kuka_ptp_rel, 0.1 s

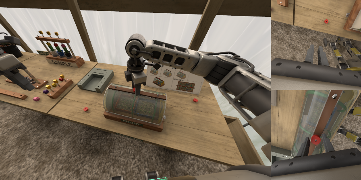R joints 79 21 -76 98 -99 101 151, 424 -42 205, 0 0 -100, -97 -23 0, 38. L joints 84 72 -66 104 -87 108 12, 401 371 293, -1 -1 -100, -34 -94 1, 14. Torso joints 473. Base. Head -6 47. Camera 119 -8 532, 68 -7 -73, -10 -99 0

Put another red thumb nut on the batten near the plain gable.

R: PTP_REL {A1 0.33, A2 -0.05, A3 0.25, A4 -0.02, A5 0.35, A6 0.34, A7 0.06}
L: PTP_REL {A1 -0.31, A2 -0.17, A3 -0.21, A4 0.19, A5 -0.41, A6 -0.37, A7 0.72}
